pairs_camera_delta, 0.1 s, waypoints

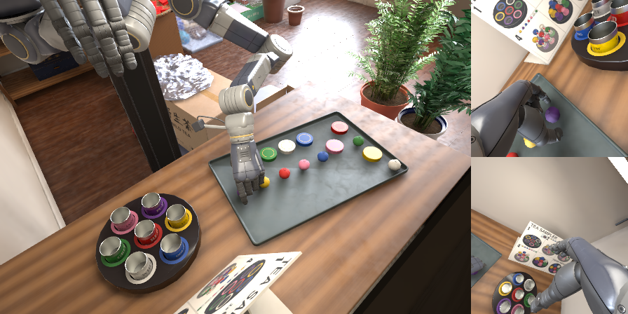R -162 -150 371, 7 68 73, 49 61 -62, 96, tips 15 -12 123, 21 106 124, 4 106 125, -13 107 122, -28 104 102. L 20 89 744, 8 71 70, -14 -69 71, 35, tips 15 -12 124, 15 -81 125, 7 -44 74, -10 -40 66, -22 -39 59. Base. Camera 624, -8 -68 -73

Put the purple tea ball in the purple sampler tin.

R: position x=-1 y=+0 z=+0 rotation rx=+0.0 ry=+0.1 rz=+0.0 | L: position x=-1 y=-4 z=-4 rotation rx=+0.2 ry=-0.5 rz=+0.5 grip=-9 thumb thumb_x=+0 thumb_y=-6 thumb_z=+0 index index_x=+0 index_y=+7 index_z=+0 middle middle_x=+0 middle_y=+0 middle_z=+0 ring ring_x=+0 ring_y=+0 ring_z=-1 little little_x=+0 little_y=+0 little_z=+0 | base forward=+0 left=+0 turn_left=+0.0
